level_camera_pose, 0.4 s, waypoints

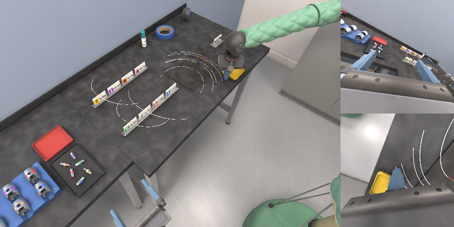R 274 803 782, 0 100 2, -100 0 0, 0. L -121 665 163, -63 7 77, 72 -29 62, 110. Camera 826, -1 82 57, 100 1 0
R568701445500600502400500500000 L470666291437507577572471562110

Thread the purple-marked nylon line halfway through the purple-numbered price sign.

R568700445500600502400500500000
